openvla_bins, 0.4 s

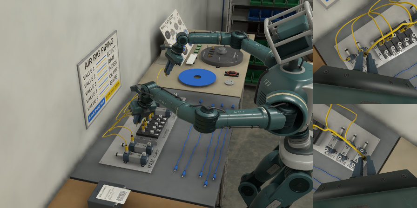R 60 -181 2117, -38 82 44, -44 -57 69, 12. L -87 76 1721, -28 65 70, 88 -12 47, 12. Base. Camera 1129, -2 -85 -52

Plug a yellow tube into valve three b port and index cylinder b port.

107 107 144 94 129 169 0 115 100 154 178 99 117 1 128 128 128
